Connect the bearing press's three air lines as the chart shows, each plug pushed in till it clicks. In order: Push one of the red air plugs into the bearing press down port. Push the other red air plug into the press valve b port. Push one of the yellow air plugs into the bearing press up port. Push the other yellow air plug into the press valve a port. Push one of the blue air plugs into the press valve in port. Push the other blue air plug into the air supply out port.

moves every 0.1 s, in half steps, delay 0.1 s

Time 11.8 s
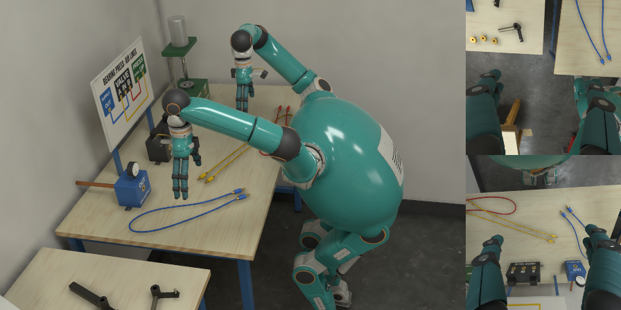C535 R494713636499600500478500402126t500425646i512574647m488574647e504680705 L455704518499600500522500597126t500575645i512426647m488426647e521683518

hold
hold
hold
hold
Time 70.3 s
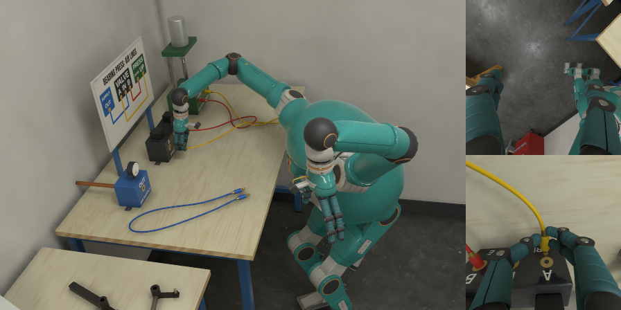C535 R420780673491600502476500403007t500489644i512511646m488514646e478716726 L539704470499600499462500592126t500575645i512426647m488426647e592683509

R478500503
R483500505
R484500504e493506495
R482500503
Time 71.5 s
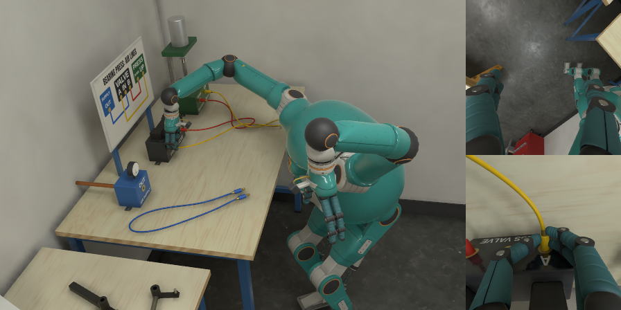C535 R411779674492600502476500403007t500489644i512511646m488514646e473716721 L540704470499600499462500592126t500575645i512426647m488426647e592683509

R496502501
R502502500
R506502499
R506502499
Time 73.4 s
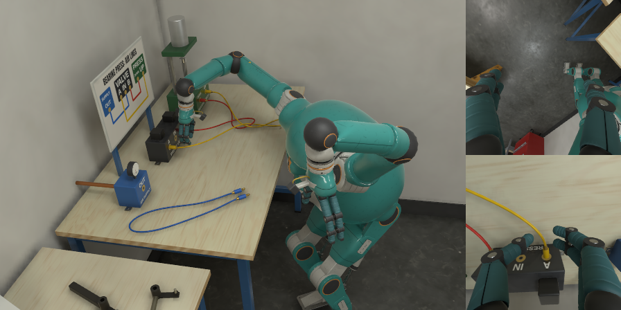C535 R429769671491600502476500403030t500476645i512523647m488523646e480715728 L539704470499600499462500592126t500575645i512426647m488426647e592683509

R504500497
hold
hold
R500500500
B501504498
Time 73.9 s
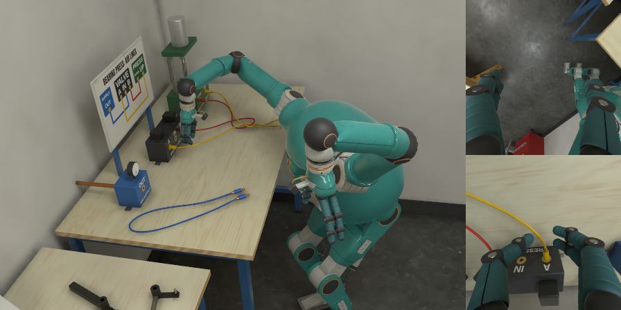C535 R430769670492600502476500403030t500476645i512523647m488523646e480715729 L539704470499600499462500592126t500575645i512426647m488426647e592683509

B502511494
B502518490
B503524486
B504528484
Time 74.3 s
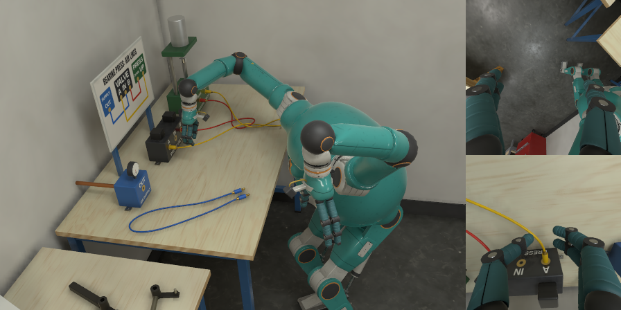C535 R432769668492600502473500404030t500476645i512523647m488523646e483715726 L537704466499600499464500593126t500575645i512426647m488426647e591683504

B505531483
B505532482
B505531483
B504528485
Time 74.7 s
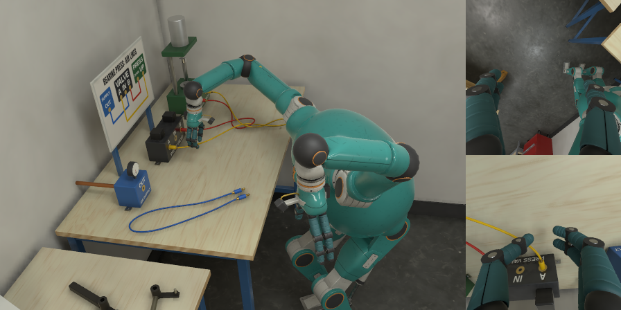C535 R438769661492600503468500405030t500476645i512523647m488523646e492715717 L532704454499600500469500595126t500575645i512426647m488426647e588683490

B504523487
B503516490
B501509494
hold
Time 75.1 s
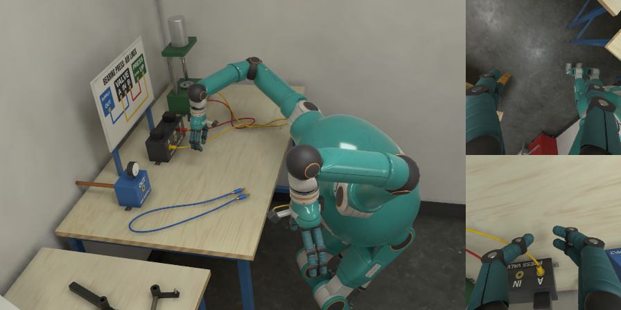C535 R442769657492600503465500406030t500476645i512523647m488523646e498715710 L528704446499600500472500596126t500575645i512426647m488426647e585683479

hold
hold
hold
hold
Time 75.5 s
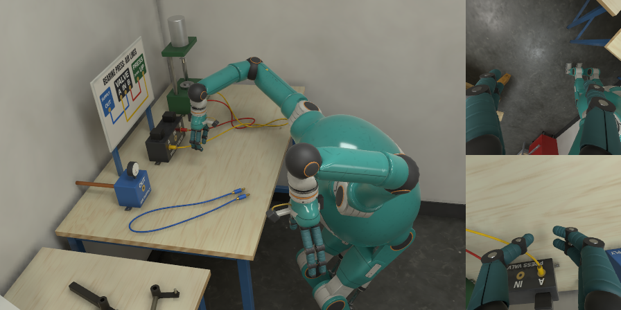C535 R442769657492600503465500406030t500476645i512523647m488523646e499715710 L528704447499600500472500596126t500575645i512426647m488426647e585683479

hold
hold
R509500487500506500500
R519500472500516500500
R525500462500532500500
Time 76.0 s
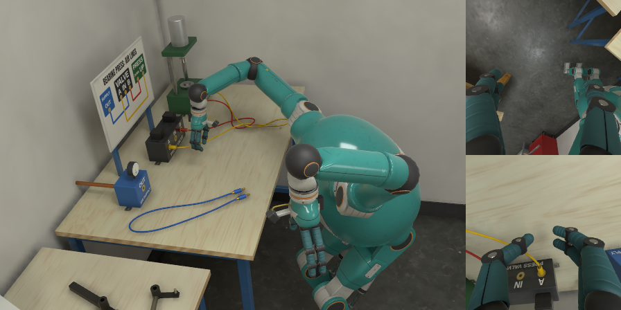C535 R443769656492600503463500407030t500476645i512523647m488523646e498715710 L528704446499600500472500596126t500575645i512426647m488426647e585683479

R526502460500548500500
R528502457500560500500
R530500457500566500500
R530502457500566500500
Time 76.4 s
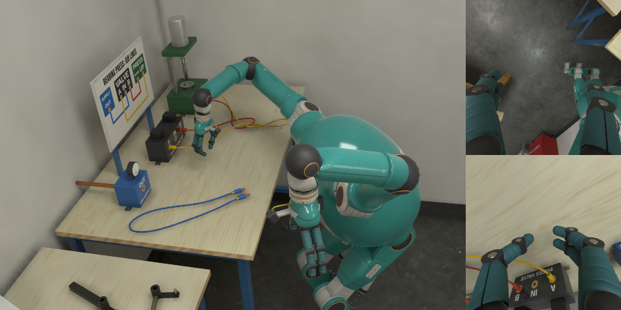C535 R449769647493600506434500425030t500476645i512523647m488523646e495713706 L528704446499600500472500596126t500575645i512426647m488426647e585683479

R529502455500568500500
R529502455499568498500
R530500457500568500500e480490472
R529500455500568500500e480492472
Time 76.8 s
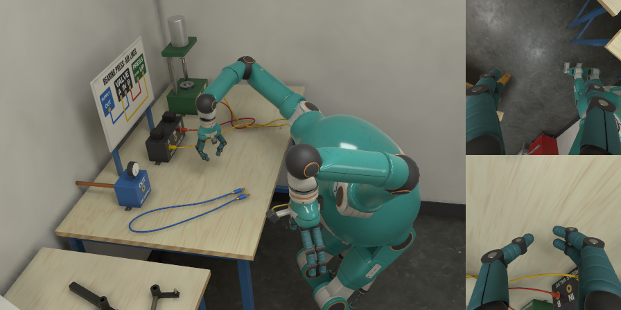C535 R455769638497600509406500466030t500476645i512523647m488523646e491709700 L528704446499600500472500596126t500575645i512426647m488426647e585683479

R529502455500568500500
R530502457498568501500
R530504457500568500500
R528506457500568500500
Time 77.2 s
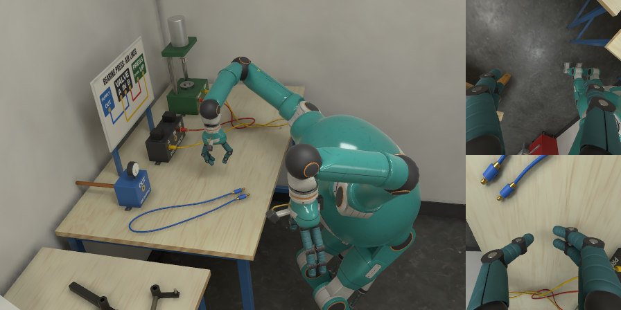C535 R462770628501600509402500517030t500476645i512523647m488523646e487707694 L528704446499600500472500596126t500575645i512426647m488426647e585683479

R530508457500568500500
R530510457499568498500e486492473
R528512459499566498500e486494473
R526516460500562500500e489492474
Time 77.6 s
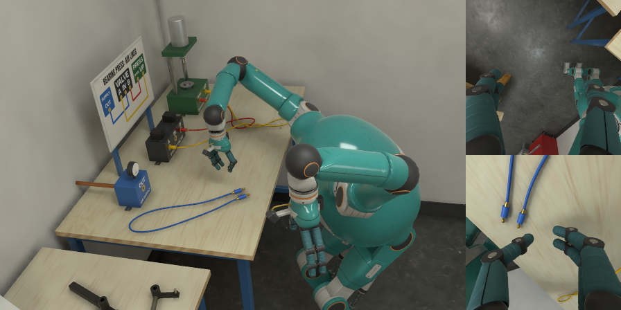C535 R469771618506600507423500564030t500476645i512523647m488523646e484704687 L528704446499600499472500596126t500575645i512426647m488426647e585683479

R525520462500556500500e491490473
R521524470500540500500e490496478
R517522477498522501500
R509514487
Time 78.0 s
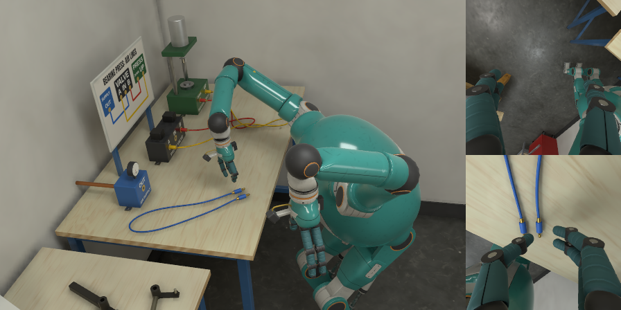C535 R474776610508600505454500589030t500476645i512523647m488523646e482702680 L528704446499600500472500596126t500575645i512426647m488426647e585683479

R503506497500502500500
hold
hold
R500514500500498500500
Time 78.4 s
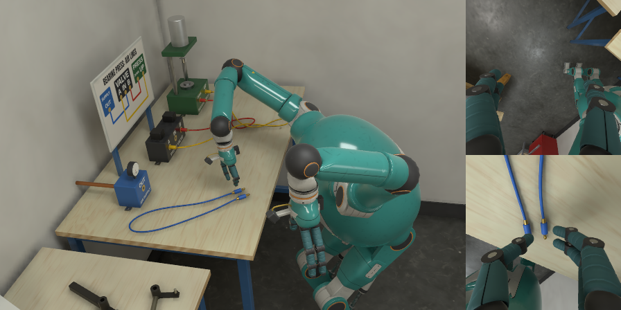C535 R476778609508600504458500591030t500476645i512523647m488523646e481702679 L528704446499600500472500596126t500575645i512426647m488426647e585683479

R501532502500496500500
R501548504500496500500
R499554504500496500500
R499546504
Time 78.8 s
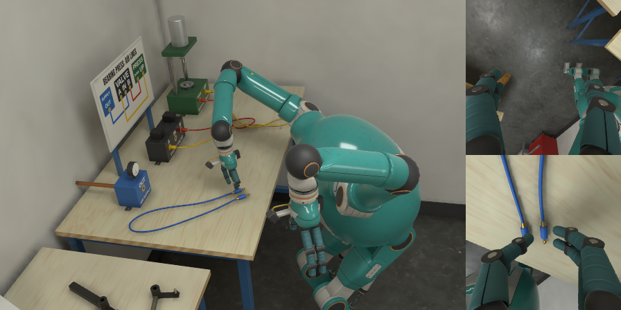C535 R476784609508600504456500590030t500476645i512523647m488523646e479703678 L528704446499600500472500596126t500575645i512426647m488426647e585683479

R501532502
R502516501
hold
R500502500
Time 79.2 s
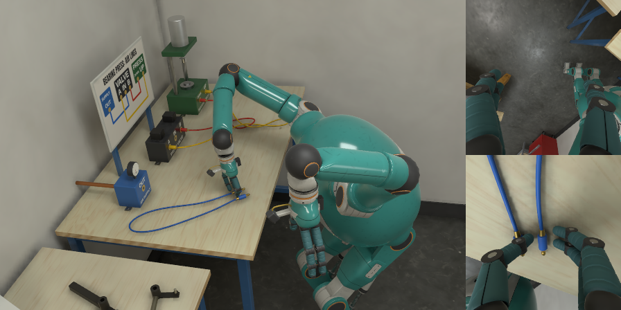C535 R476791610508600504455500589030t500476645i512523647m488523646e478705677 L528704446499600500472500596126t500575645i512426647m488426647e585683479

hold
Rt500503500i500496500m500497500
Rt500504500i500495500m500496500
Rt500504500
Rt500504500i500495500m500496500
Rt500504500i500495500m500496500
Rt500504500m500496500
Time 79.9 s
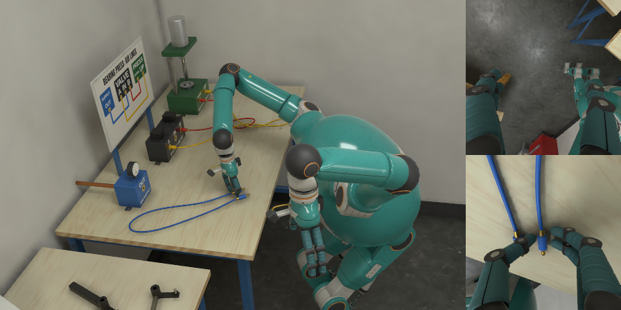C535 R476791610508600504455500589022t500480645i512519646m488519646e478705677 L528704446499600500472500596126t500575645i512426647m488426647e585683479

Rt500504500i500495500m500496500
R500502500t500504500i500495500m500496500
Rt500504500m500496500
Rt500499500i500495500m500501500
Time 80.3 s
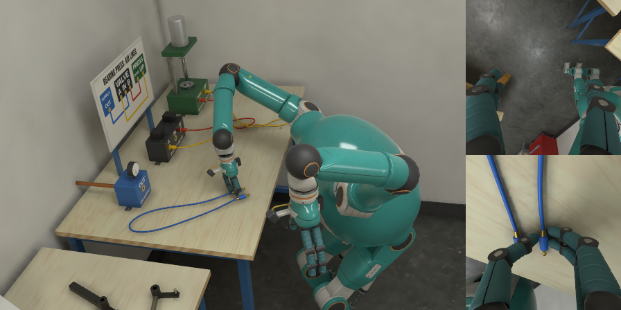C535 R476791610508600504455500589013t500485645i512514646m488515646e478705677 L528704446499600500472500596126t500575645i512426647m488426647e585683479

Rm500501500
Ri500495500
Rt500507498i500497499m500495499
Rt500517493i500490495m500487495
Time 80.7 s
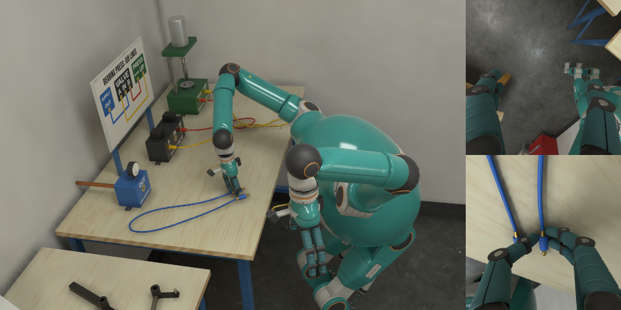C535 R476791610508600504455500589012t500484645i512511647m488515647e478705677 L528704446499600500472500596126t500575645i512426647m488426647e585683479

Rt500525487i500483491m500481491
Rt500526486i500481491m500479491
Ri500481491m500480491
hold
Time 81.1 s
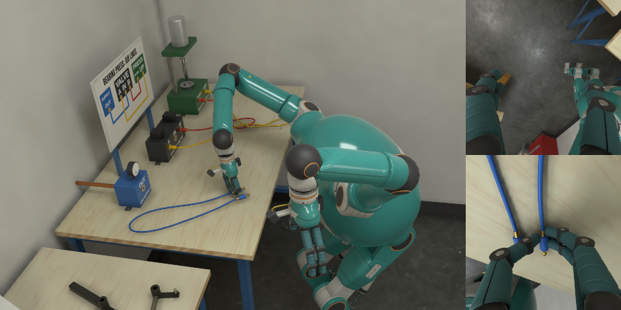C535 R476791610508600504455500589007t500488644i512510646m488513646e478705677 L528704446499600500472500596126t500575645i512426647m488426647e585683479

hold
hold
R500482500
R500458500e508496514
R500428500498500501500
